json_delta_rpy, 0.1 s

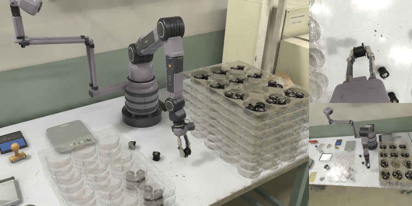R 419 -40 843, 34 5 -94, 23 -97 3, 28. Camera 1274 -704 1621, -76 46 -46, 52 85 0

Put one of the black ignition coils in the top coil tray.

{"arm": {"position": {"x": 1.1, "y": 1.8, "z": 22.7}, "rotation": {"roll": -1.4, "pitch": 0.1, "yaw": 1.4}, "grip": 0.22}}
